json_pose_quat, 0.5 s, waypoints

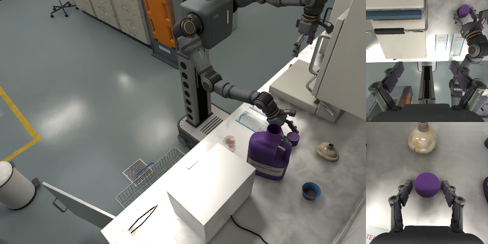R 746 -221 909, 68 13 -72, 18 -98 0, 72. L 608 -19 1218, 0 0 -100, 0 -100 0, 106. Camera 1003 -1028 1926, -53 40 -75, 70 71 -11
{"right": {"position": [0.746, -0.221, 0.909], "rotation": [0.035, -0.923, -0.082, -0.374], "gripper": 0.072}, "left": {"position": [0.608, -0.019, 1.218], "rotation": [0.002, -1.000, 0.000, 0.002], "gripper": 0.106}}

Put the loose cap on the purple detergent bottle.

{"right": {"position": [0.749, -0.220, 0.907], "rotation": [0.035, -0.923, -0.082, -0.375], "gripper": 0.032}, "left": {"position": [0.607, -0.018, 1.218]}}
